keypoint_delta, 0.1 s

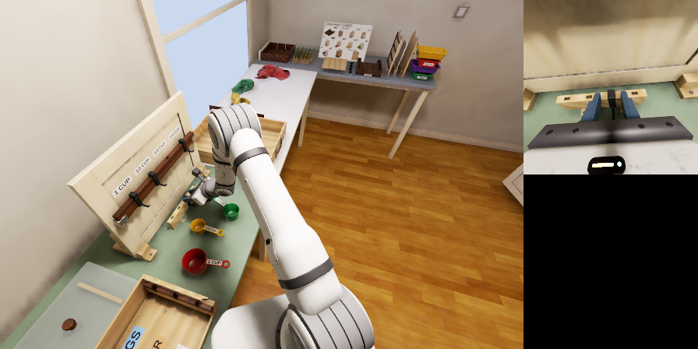R -304 757 604, -77 59 24, 31 1 95, 36. Base. Camera 838, 0 72 69, 100 0 0

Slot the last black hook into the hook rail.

R488509505 B500500500
